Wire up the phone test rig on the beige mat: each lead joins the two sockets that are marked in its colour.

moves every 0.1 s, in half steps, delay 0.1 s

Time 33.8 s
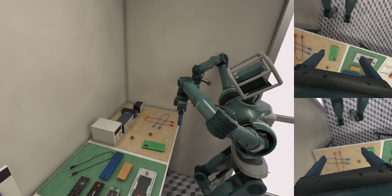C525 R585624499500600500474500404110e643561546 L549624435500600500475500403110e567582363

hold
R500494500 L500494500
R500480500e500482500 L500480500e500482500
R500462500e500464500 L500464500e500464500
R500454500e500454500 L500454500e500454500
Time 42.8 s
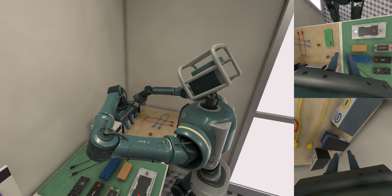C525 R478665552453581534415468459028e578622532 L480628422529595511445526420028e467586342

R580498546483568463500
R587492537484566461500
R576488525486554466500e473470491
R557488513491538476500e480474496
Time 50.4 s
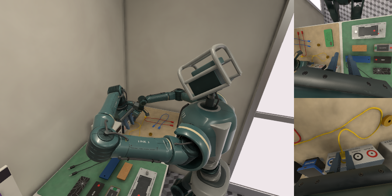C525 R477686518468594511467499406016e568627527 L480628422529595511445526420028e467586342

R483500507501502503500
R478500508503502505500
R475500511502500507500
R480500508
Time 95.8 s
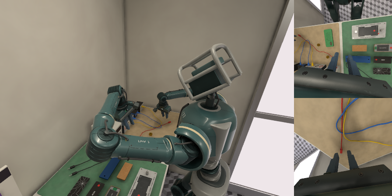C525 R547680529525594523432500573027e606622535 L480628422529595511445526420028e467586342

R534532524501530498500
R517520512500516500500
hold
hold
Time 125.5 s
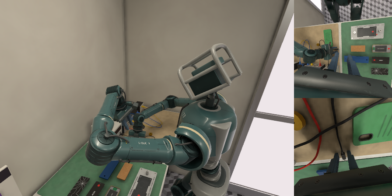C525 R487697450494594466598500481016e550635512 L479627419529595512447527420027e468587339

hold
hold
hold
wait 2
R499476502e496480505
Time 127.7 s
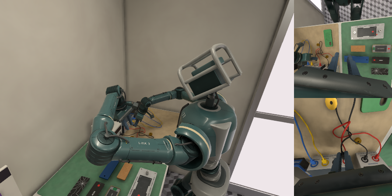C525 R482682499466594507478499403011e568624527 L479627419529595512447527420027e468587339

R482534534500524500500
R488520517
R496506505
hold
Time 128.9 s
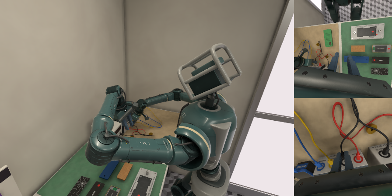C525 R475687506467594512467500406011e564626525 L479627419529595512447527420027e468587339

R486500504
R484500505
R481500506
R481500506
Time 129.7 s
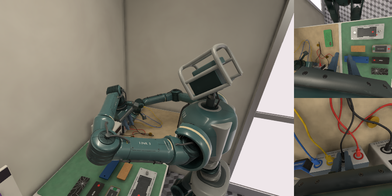C525 R472687508467594513466501406011e560626523 L480627419529595512447526420027e468587339

hold
R493500502
R503500499499500502500
R503500497
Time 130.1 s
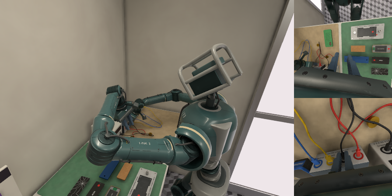C525 R472687508467594512467501406011e561626523 L479627419529595512447527420027e468587339

R503500497
hold
hold
R503500497501498498516
hold
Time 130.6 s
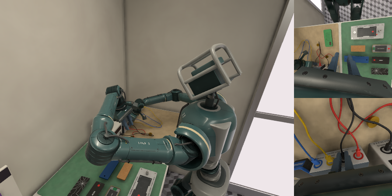C525 R472687508466593512466500406011e561626523 L479627419529595512447527420027e468587339

R503498499500500500500
hold
R499500502
hold
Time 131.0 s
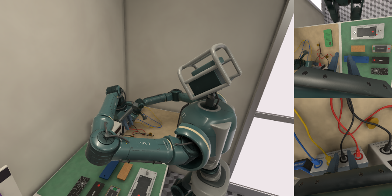C525 R472687507467593512467501406027e562626524 L479627419529595512447527420027e468587339

hold
hold
R508484496
R520464492
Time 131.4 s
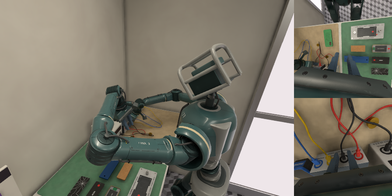C525 R473686507467594512467501406027e562626524 L479627419529595512447527420027e468587339

R531446489e523470518
R540438488500500500533e527468520
R547432484e535464522
R553430480
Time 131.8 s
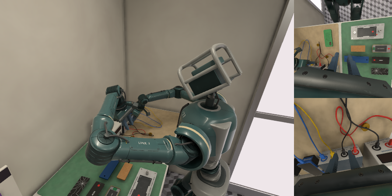C525 R481673504466593512467500406040e568619528 L479627419529595512447527420027e468587339

R555430480
R553434482
R543446485
R529462489
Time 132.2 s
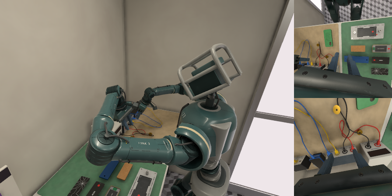C525 R491659500466593512467501406060e575613531 L479627419529595512447527420027e468587339

R515480494
hold
hold
R500500500
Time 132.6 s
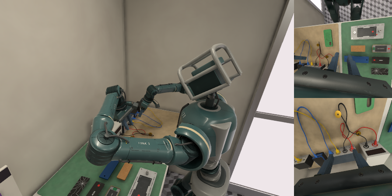C525 R493657500467593512466500406060e576612532 L479627419529595512447527420027e468587339

hold
hold
hold
hold
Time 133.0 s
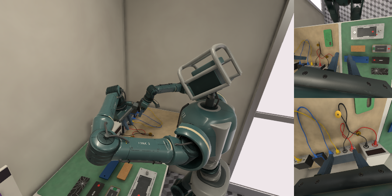C525 R493657500467594512467500406060e576612532 L479627419529595512447527420027e468587339

hold
hold
hold
hold
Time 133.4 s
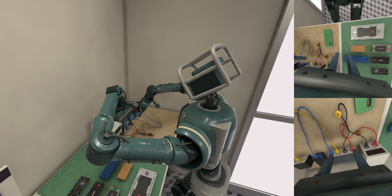C525 R493657500467594512467500406060e576612532 L479627419529595512447527420027e468587339

done
